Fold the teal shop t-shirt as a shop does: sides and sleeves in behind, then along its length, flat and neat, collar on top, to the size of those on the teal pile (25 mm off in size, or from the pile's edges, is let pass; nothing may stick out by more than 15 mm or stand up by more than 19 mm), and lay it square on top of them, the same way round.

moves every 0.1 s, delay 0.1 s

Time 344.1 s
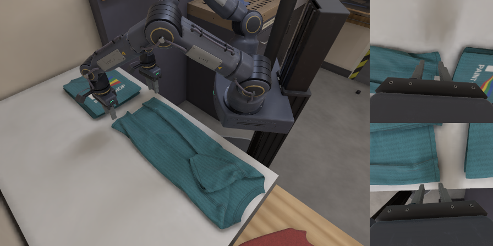C549 R461672452507600493429510569036e501562496 L421667405500600500427500569036e485566391

R501499498 B500501496
B500501497
hold
R501499500
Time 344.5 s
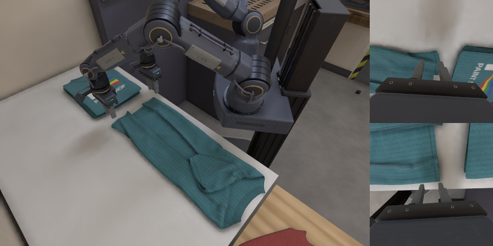C549 R462672452507600494428510569036e502563496 L420667407500600500428500569036e485566392

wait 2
R501503502 L500505502499500499500
R500507503 L498510503
R500511504 L497515504498500498500
R500511504500500501500 L496516504498500498503
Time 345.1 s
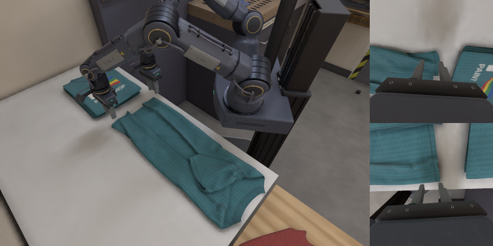C549 R461674452507600494428510569036e501563496 L420670408501600499428501569036e483568393

R501512504 L496517504498500498500
R501513504 L497517504498500499500
R500513503 L499517503498500499500
R500512502 L500516502498500499500
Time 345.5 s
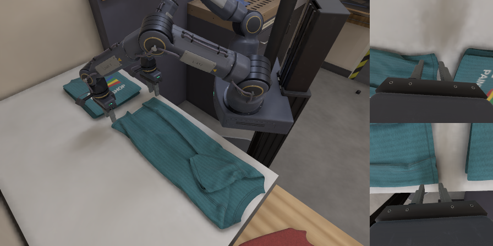C549 R461679454507600494428509569036e500566495 L418677409504600496428506569039e479575396

R501511502 L500514500
R501510501 L500512500
R501509501 L501511501500500500500
R501508501 L501509501
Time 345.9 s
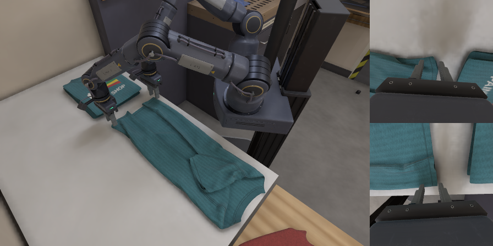C549 R461684454507600494428509569036e498569495 L417684409505600494428508569039e477580398

R501506501 L501507501499500500500
R501504500 L501505500
R501502500 L501502501500500500500
hold
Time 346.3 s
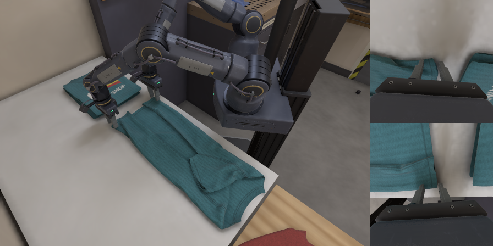C549 R461687454507600494428509569036e497571494 L417687410506600494428509569039e476583399

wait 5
L501499501
hold
hold
hold
R501500500 L501500500
R501501500 L501501500
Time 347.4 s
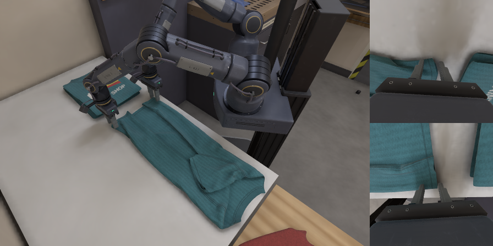C549 R461688454507600494428509569036e497571494 L417688410506600494428508569039e476583399

R501502500 L501502500
R501503501 L501502500
R501503501 L502502500
R501502500 L502502500
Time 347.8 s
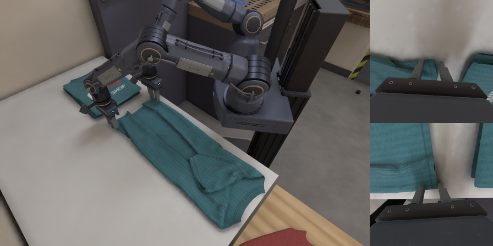C549 R461689454507600494428509569036e496572494 L417689410506600494428508569039e476584399

R501502500 L501503500
R501502500 L501503500
R501502500 L501502500
R501502500 L502502500
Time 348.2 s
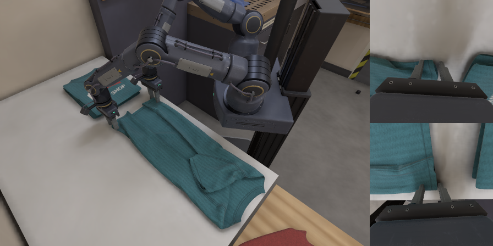C549 R461690454507600494428509569036e496573494 L418690410506600494428508569039e476585399

R502503500 L502502500
R502503500 L502503500
hold
R501503500
hold
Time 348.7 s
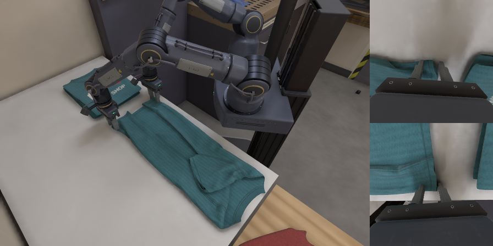C549 R461691454506600494428509569036e496573493 L418691410506600494428508569039e476585399

hold
R501502500
hold
R502502500500499500495 L502503499500500499495
R503502499 L503502499
R503502499500500500491 L504502498499500500490
R503501499 L504502497
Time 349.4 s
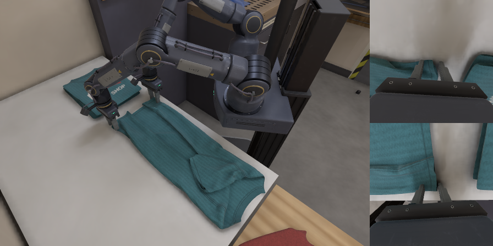C549 R461691454507600494428509569031e496573493 L418691410506600495428508569039e475585398

R503502499501500501495 L504502497500500500491
R504502498 L504502498
R504502499500500500495 L504502498500500500495
R504502499 L504501497
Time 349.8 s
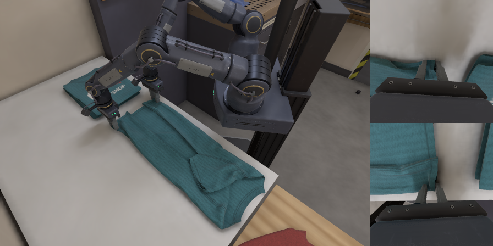C549 R462691453506600494428508569022e496573492 L419691409506600494428508569024e476584398

R503502499500500500496 L503502498500500500495
R504501499 L504502498
R503502499501500500496 L504502498500499500495
R504502498 L504502497
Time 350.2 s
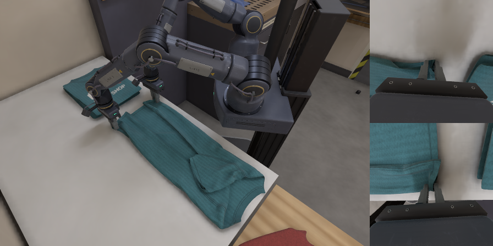C549 R463690453506600494428509569014e496572492 L419690408506600494428508569015e476583397

R504502499500500500497 L504502497500500500497
R504502498 L504502497
L504502498
hold
